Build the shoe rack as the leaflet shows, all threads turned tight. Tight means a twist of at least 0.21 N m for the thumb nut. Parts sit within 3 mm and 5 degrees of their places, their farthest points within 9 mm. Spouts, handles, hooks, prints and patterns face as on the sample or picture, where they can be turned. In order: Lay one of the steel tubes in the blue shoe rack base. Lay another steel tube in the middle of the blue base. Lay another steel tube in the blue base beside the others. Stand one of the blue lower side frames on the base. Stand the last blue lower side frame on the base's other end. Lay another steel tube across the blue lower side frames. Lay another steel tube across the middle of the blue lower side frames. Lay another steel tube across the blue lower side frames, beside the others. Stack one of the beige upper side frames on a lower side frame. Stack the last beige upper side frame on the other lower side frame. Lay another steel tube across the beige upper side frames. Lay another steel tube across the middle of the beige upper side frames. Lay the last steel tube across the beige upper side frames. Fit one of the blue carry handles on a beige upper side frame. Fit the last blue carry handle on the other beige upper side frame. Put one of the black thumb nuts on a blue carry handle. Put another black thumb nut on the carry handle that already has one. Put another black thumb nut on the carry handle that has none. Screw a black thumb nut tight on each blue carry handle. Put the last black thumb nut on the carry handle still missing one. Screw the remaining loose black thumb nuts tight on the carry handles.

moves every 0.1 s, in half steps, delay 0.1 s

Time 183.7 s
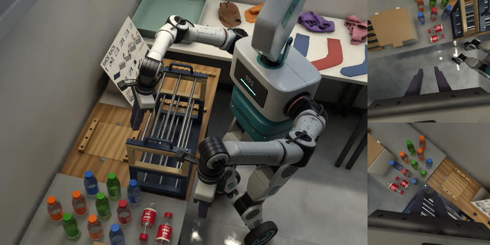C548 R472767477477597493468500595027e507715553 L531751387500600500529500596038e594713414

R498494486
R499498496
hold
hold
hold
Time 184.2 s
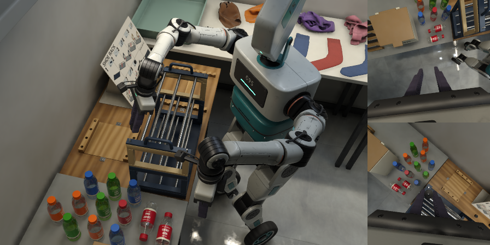C548 R472766476477597492468500595027e508715552 L531751387500600500529500596038e594713414

R492512497
R486524494
R481536490
R478540490
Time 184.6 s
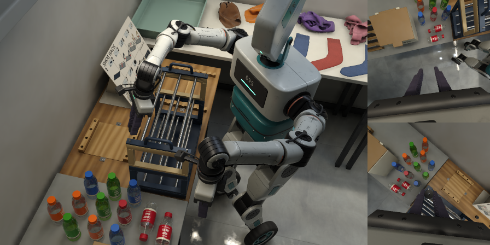C548 R468772474477597492468500595027e508718550 L531751387500600500529500596038e594713414

R485536495
R493528498
R497520500
R500516500
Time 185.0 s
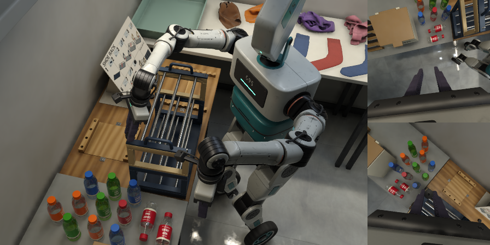C548 R467777474477597492468500595027e507721549 L531751387500600500529500596038e594713414

R500512500
R500510500
hold
R500502500
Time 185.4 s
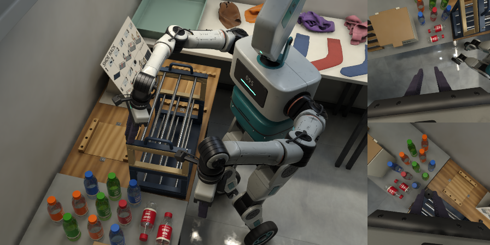C548 R467780474477597492468500595027e506722550 L531751387500600500529500596038e594713414

R500500500
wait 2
R500502500
R500504500500498500511
R500504500
R500502500500500500500
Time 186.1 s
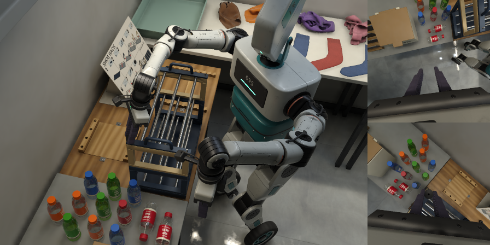C548 R467780474477597492467500594027e506723550 L531751387500600500529500596038e594713414

hold
hold
hold
R500498500
R500484500
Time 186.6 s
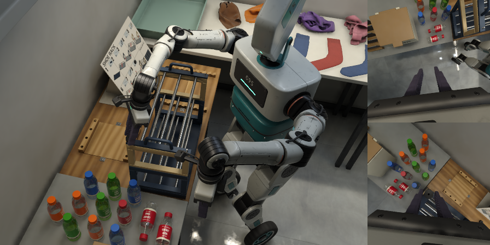C548 R467780474477597492467500595038e506723550 L531751387500600500529500596038e594713414

R498468504500502500504
R493470531500508497500
R485480564502514496500
R475490589500516494500
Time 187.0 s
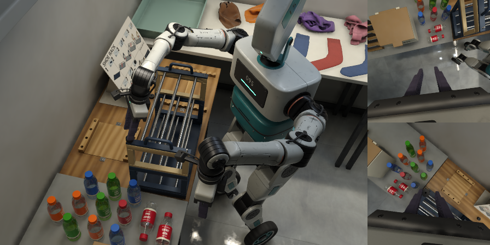C548 R464774483478597494474500597042e505720555 L531751387500600500529500596038e594713414

R473496602500518494500
R473500605502520493500e483490583
R473502605502522493500
R474500603502520493500
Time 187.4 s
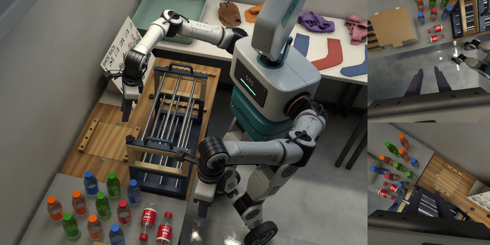C548 R459774503481598497487501599042e500718574 L531751387500600500529500596038e594713414

R473502605502520493500
R473500605502520493500
R473500605502520493500
R476506605502520493500
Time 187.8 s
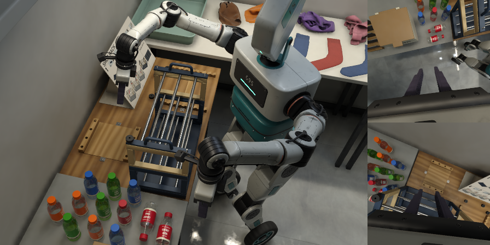C548 R453774526486599500502500600042e500720590 L531751387500600500529500596038e594713414

R481514605500522494500
R491528602500522494500
R503540596499522493500
R513556587499522493500
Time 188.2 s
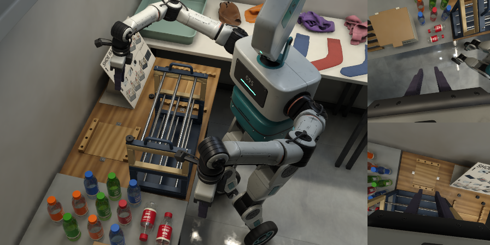C548 R451780548491600501519501598042e502724607 L531751387500600500529500596038e594713414

R522566579500522494500
R528572574500520494500e525528567
R532576568499520493500
R533576567499520493500
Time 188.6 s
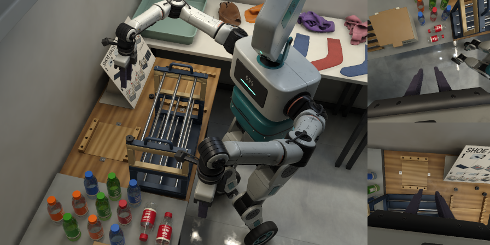C548 R457796565495600501534500594042e507731622 L531751387500600500529500596038e594713415

R533576570497520494500
R533576570497518494500
R532576568497516494500
R530574567
